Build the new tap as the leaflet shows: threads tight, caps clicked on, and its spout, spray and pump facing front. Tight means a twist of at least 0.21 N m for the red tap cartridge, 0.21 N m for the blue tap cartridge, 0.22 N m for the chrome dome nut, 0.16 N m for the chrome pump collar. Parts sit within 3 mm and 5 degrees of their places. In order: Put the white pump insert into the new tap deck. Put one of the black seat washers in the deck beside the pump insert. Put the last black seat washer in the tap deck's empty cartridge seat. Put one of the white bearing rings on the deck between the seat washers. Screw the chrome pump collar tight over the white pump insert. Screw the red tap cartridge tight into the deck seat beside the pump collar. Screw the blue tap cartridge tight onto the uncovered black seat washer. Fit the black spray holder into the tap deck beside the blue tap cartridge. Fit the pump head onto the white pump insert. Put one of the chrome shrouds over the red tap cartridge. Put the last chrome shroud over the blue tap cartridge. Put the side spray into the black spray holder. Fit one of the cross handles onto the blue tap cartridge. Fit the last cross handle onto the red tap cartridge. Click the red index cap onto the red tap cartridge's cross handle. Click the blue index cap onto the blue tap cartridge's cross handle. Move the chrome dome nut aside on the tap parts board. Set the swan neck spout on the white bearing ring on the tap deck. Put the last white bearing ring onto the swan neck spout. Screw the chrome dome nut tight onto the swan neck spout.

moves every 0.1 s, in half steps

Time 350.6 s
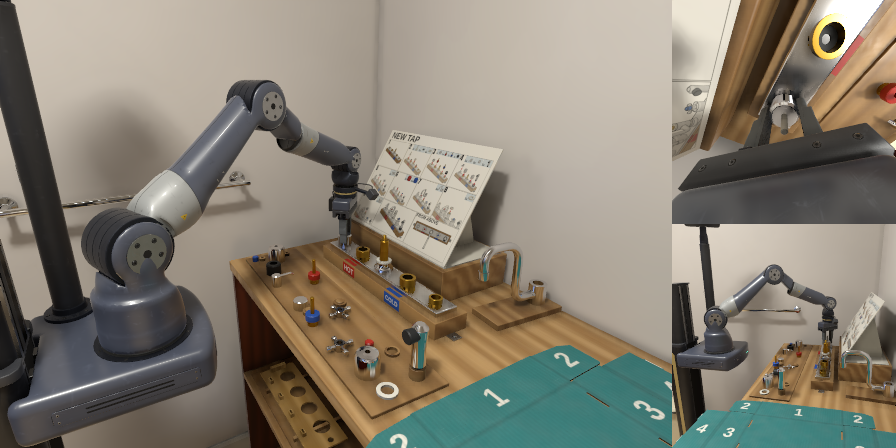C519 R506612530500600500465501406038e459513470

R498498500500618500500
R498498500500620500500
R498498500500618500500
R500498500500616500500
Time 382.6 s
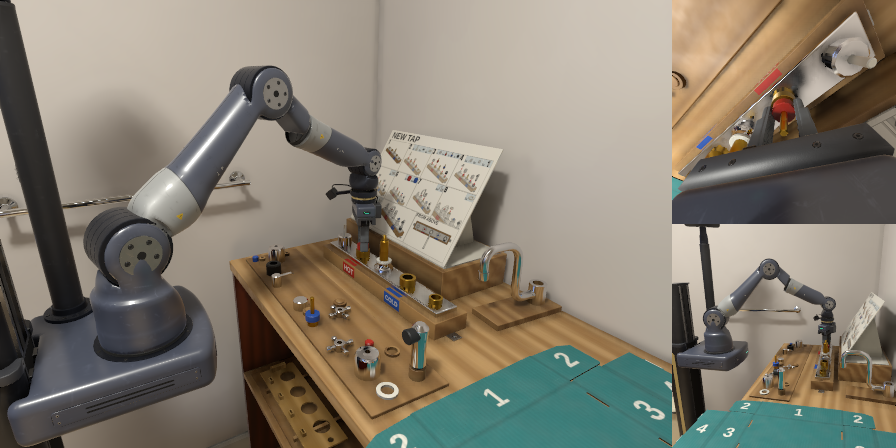C519 R517610509500600500502500600030e464507459

R500498498502618500500
R500498498502616500500
R500498498502616500500
R500498498502614500500
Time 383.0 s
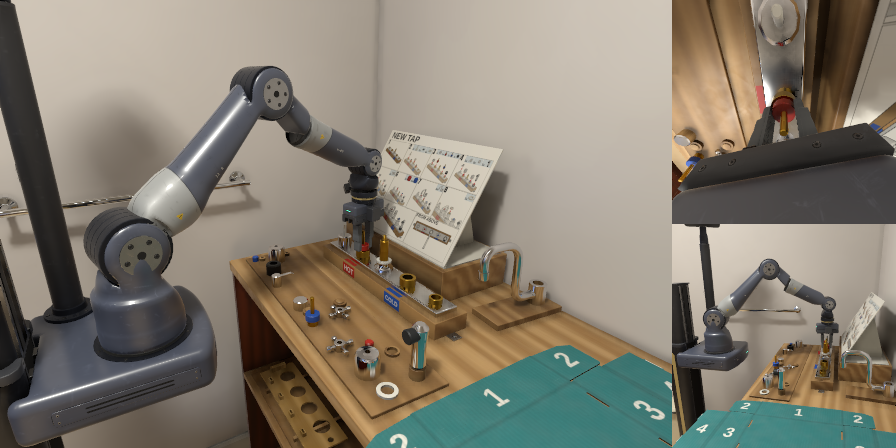C519 R517610509500600500579500561030e464507459

R500498498500618500500
R500498498500616500500
R500498498500614498500
R500498498500616498500
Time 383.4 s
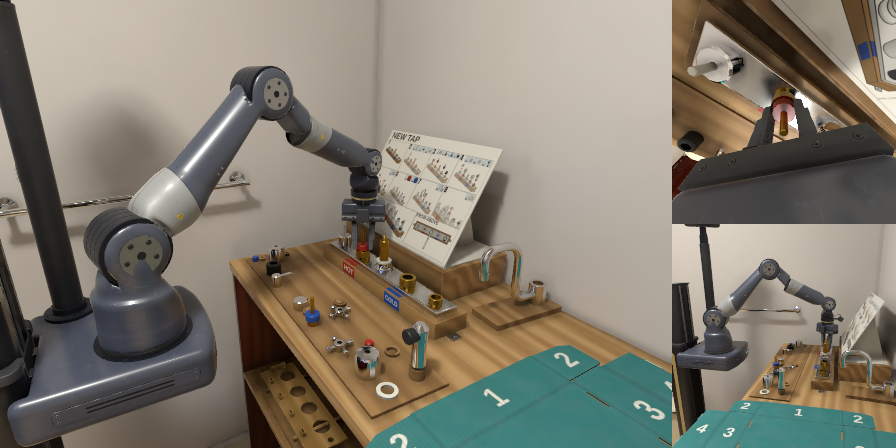C519 R517610509500600500597500478030e465507459

R500498498500592500500
R500498498500542500500
R500498498500510498500
hold
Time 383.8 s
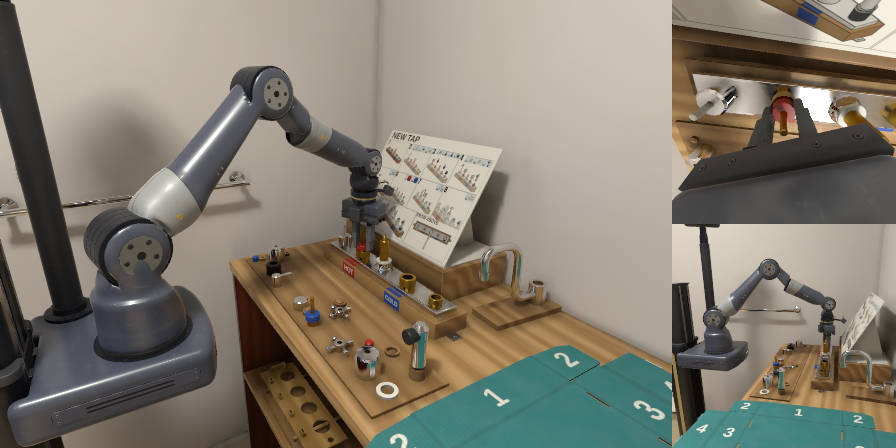C519 R517610509500600500580500440030e465507459

hold
R500498498500500500511
hold
hold
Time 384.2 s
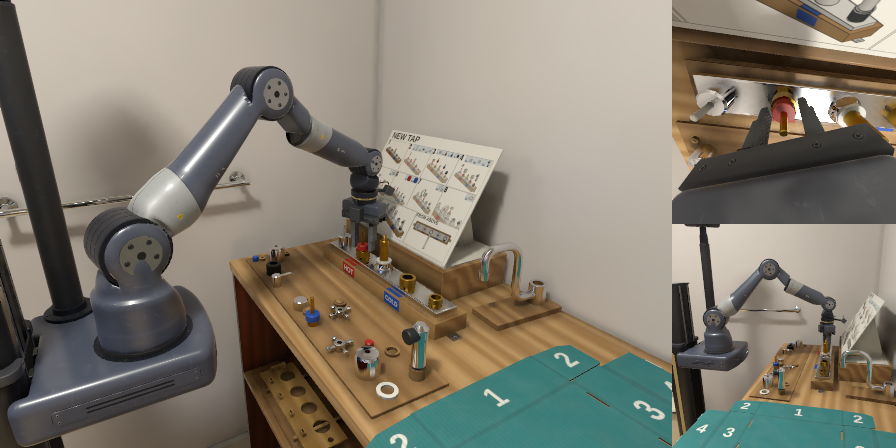C519 R518610509500600500580500440041e465507459

hold
R498498498500474498500
R498498498500428498500
R498498498500396500500
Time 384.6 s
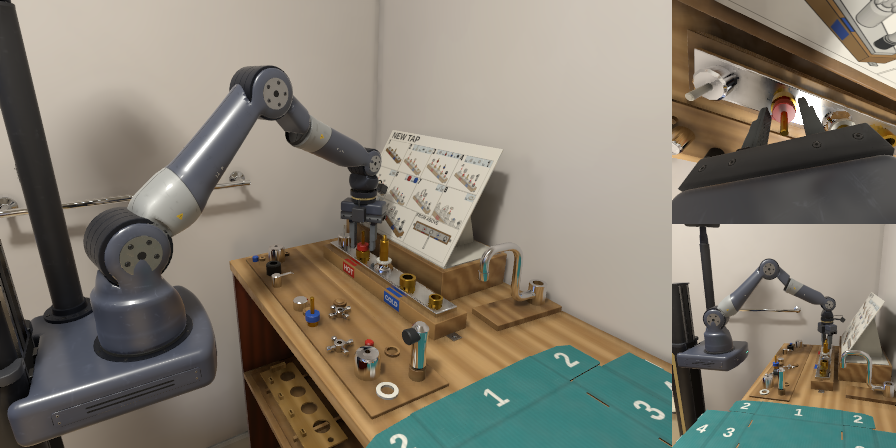C519 R517610509501600500596500472041e464507459

R498498496500388500500
R500498496500384500500
R500498498500384500500
R500500498500386500500
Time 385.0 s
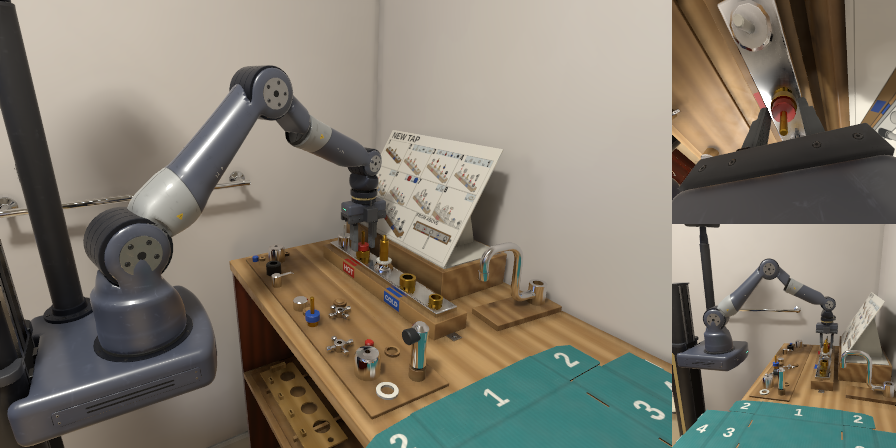C519 R518610509500600500583500556041e464507459

R498498498500386500500
R498498498500388500500
R498498498500386500500
R500498498500384500500
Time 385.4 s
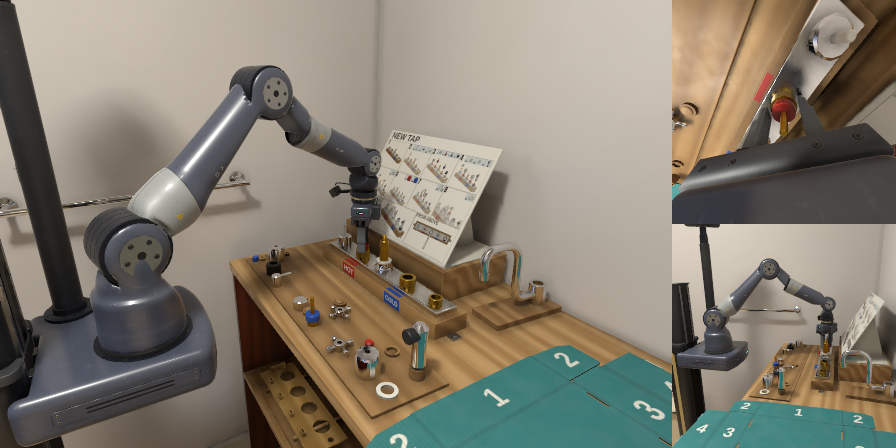C519 R517610509500600500511500599041e464507459

R500498498500386500500
R500498496500386500500
R498498496500386500500
R498498498500384500500
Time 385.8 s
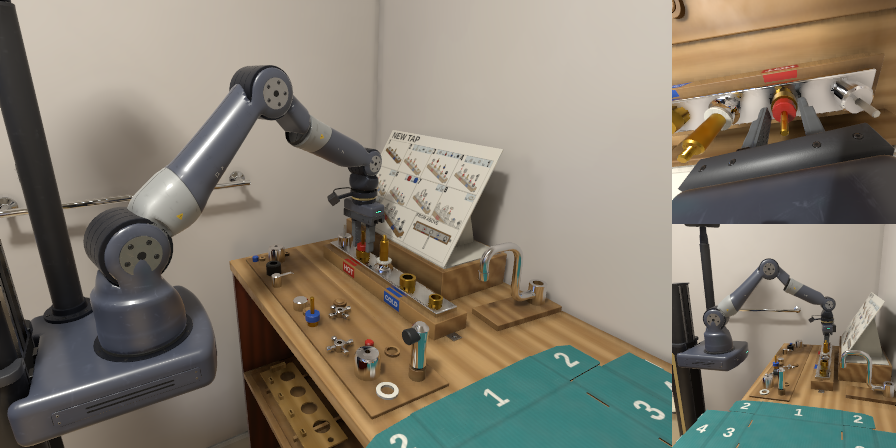C519 R517610509500600500431500572041e464507459

R500498498500386500500
R500498498500386500500
R500498498500386500500
R498498498500386500500
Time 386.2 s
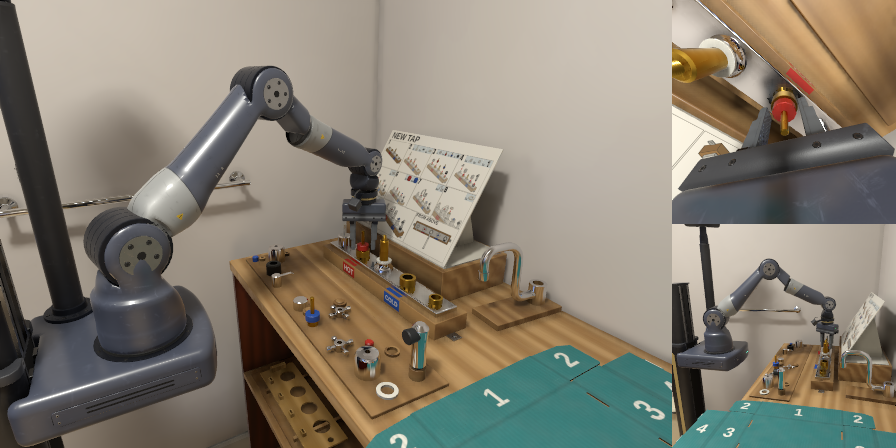C519 R518610509500600500400500493041e465507459

R498498498500386500500
R498498498500386500500
R500498498500386498500
R500498498500386498500
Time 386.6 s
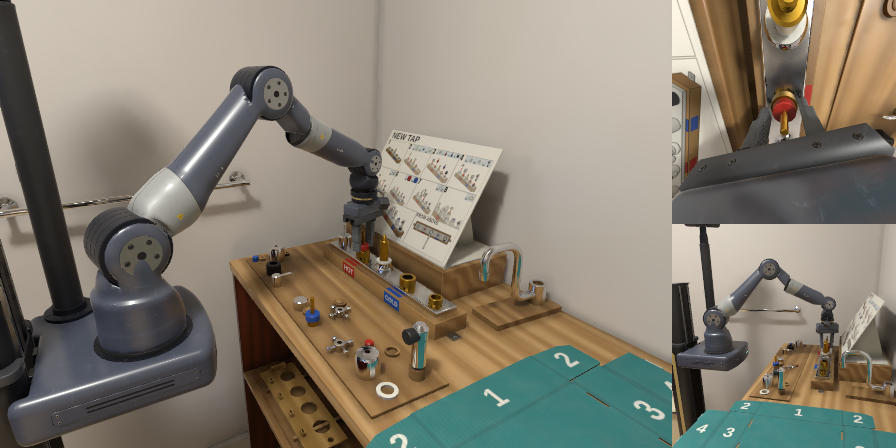C519 R518610509500600500441500419041e464507459

R498498498500386500500
R498498498500412500500
R500498496500456500500
hold
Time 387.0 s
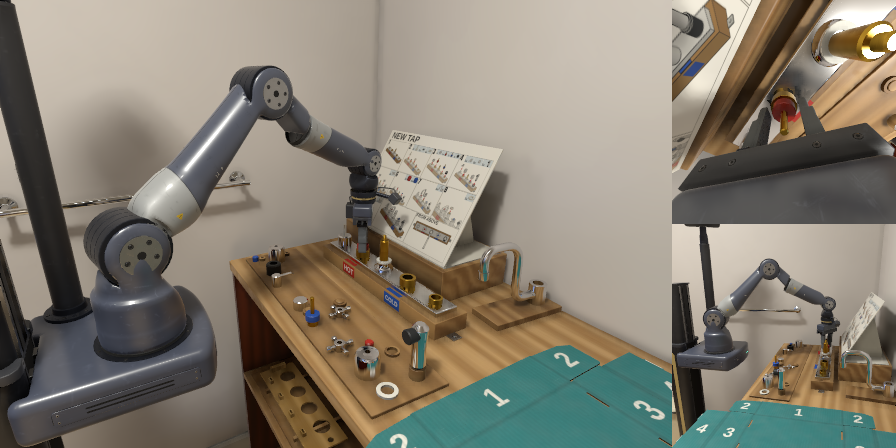C519 R517610509500600500489500401041e464507459

hold
hold
R498500498502500500460
hold
R500498498
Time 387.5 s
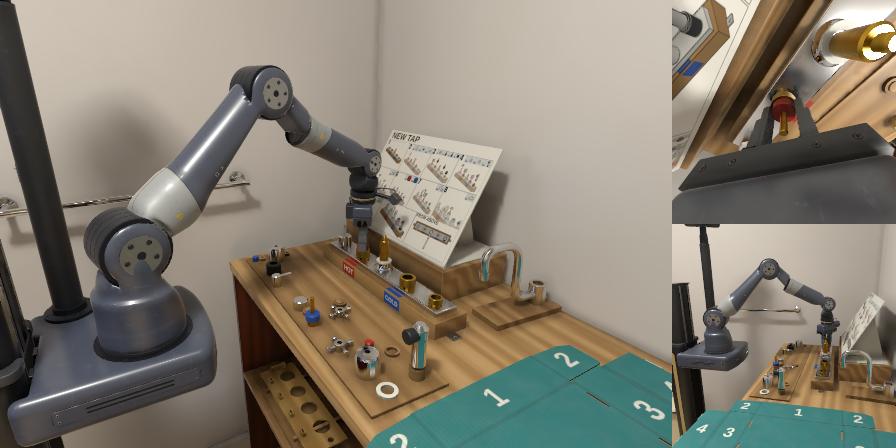C519 R517610509500600501489501401031e464507459

hold
hold
hold
R500498498500528500500
R500498498500574500500
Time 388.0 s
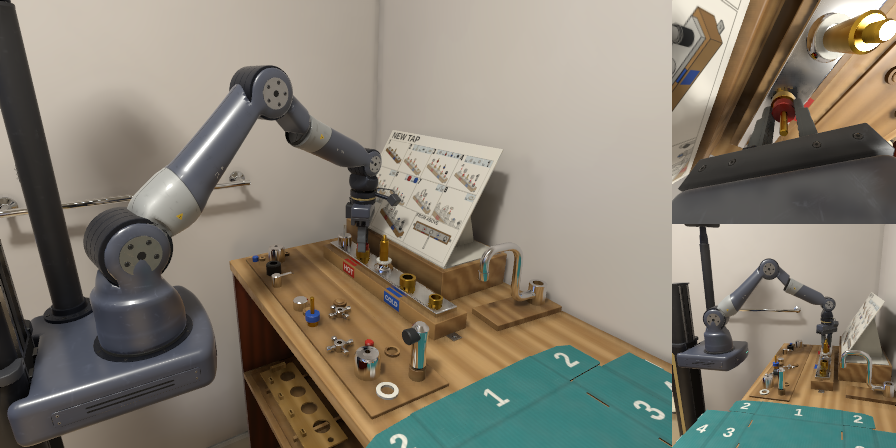C519 R517610509500600501472501404030e464507459

R500498498500604500500
R500498498500616500500
R500498498500616500500
R500498498500614500500
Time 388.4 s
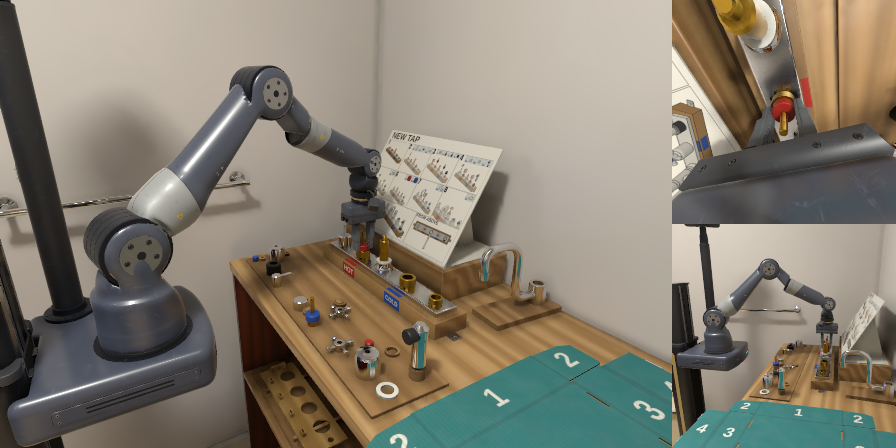C519 R517610509500600500409501459030e464507459

R500498498500618500500
R500498498500616500500
R500498498500618500500
R500498498500616500500
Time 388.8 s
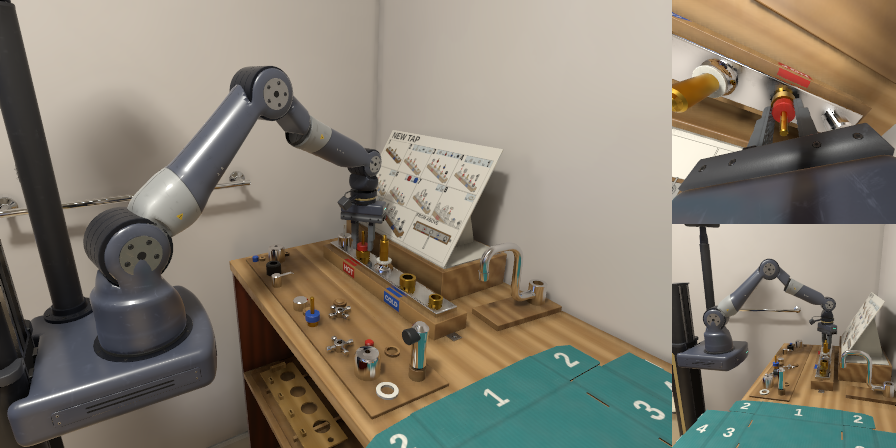C519 R517610509500600500411500545030e464507459

R500498498500618500500
R500498498502616500500
R500498498502616500500
R500498498502618500500
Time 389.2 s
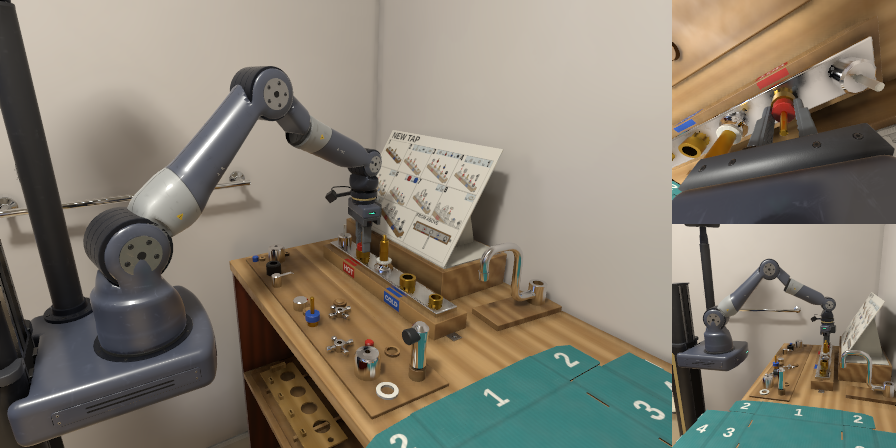C519 R517610509500600500478500598030e465507459

R500498498502618500500
R498498498502614500500
R498498498502616500500
R500498498500616500500
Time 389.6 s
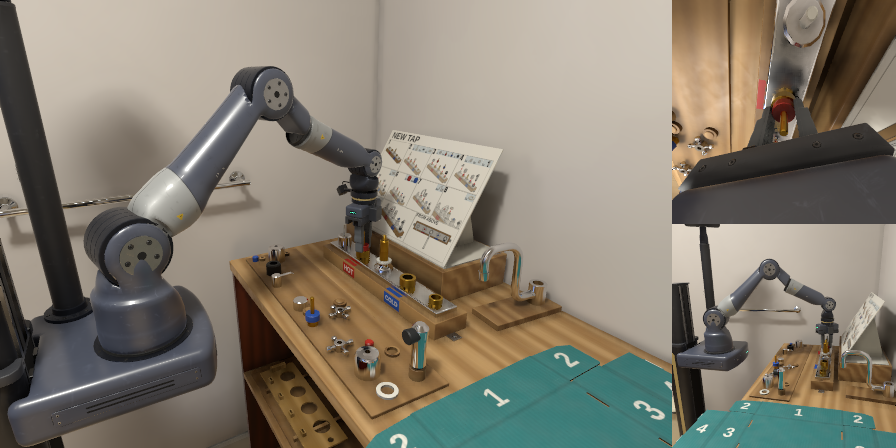C519 R517610509500600500562500579030e465507459

R500498498500616500500
R500498498500616500500
R500498498500604500500
R500498498500584500500
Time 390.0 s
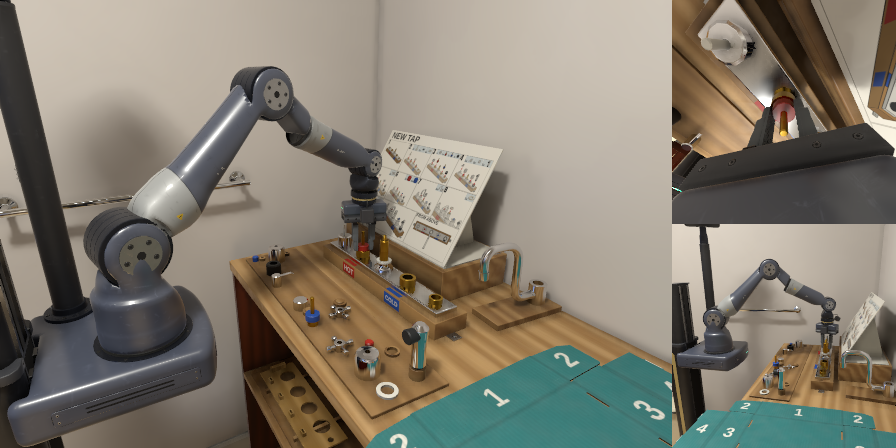C519 R517610509500600500599500510030e465507459

R500498498500564498500
R500498500500548498500
R500498500502530500500
R500498500502516500500
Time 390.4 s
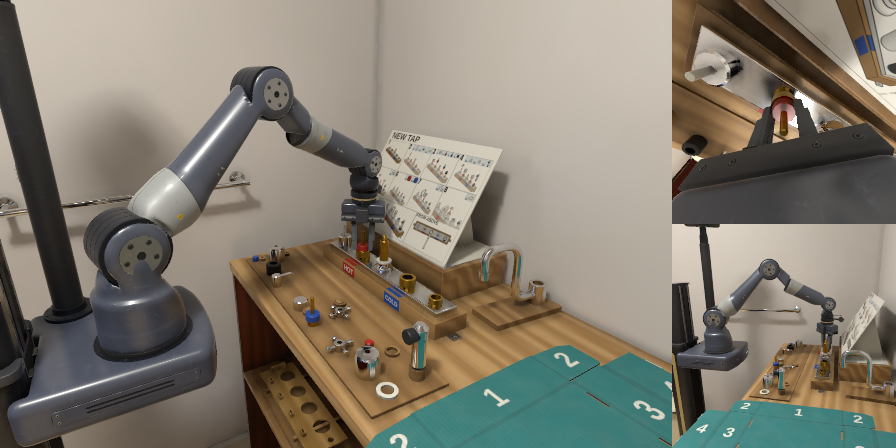C519 R517610509500600500598500482030e465507459

hold
hold
R500498498500504498514
hold
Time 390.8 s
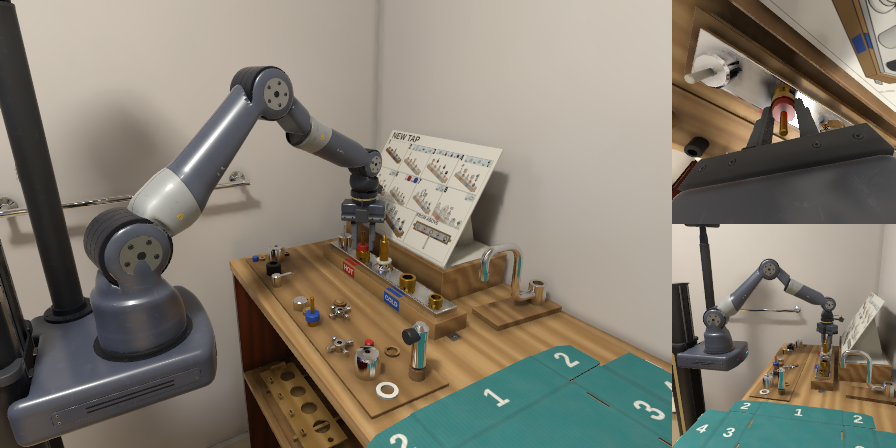C519 R518610509500600500598500480036e465507459

hold
hold
R498494496500500500500
R493472488500496500500
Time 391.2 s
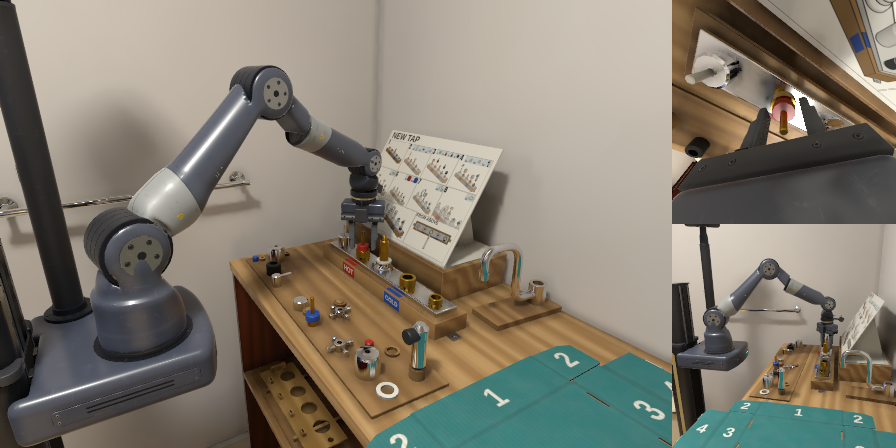C519 R518610509500600500598500480044e464507459

R488450477500490500500
R478446449500466500500
R469456426500442500500
R464472418500430500500
